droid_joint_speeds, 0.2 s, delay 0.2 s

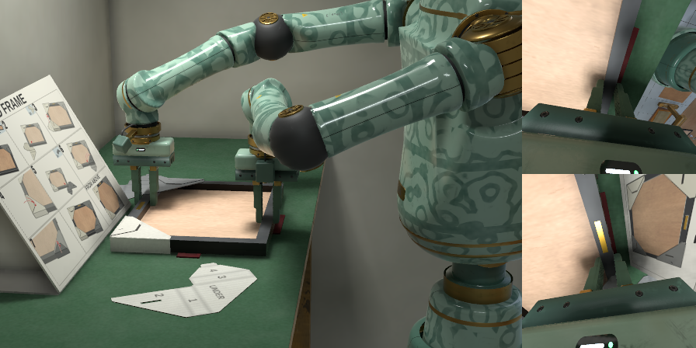R joints 93 7 -116 39 132 -83 152, 627 -142 27, 0 0 -100, 99 -15 0, 20. L joints 76 11 -89 99 105 -109 24, 393 -16 33, -1 0 -100, -99 15 1, 20. Torso joints 335. Base. Camera 456 1484 570, -3 -96 -29, -100 4 0

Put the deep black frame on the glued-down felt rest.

[-0.03, -0.01, 0.01, -0.04, -0.01, 0.01, -0.03, 1.00, 0.00, 0.00, 0.00, 0.00, 0.00, 0.00, 0.00, 1.00, 0.000, 0.000, 0.000, 0.00]
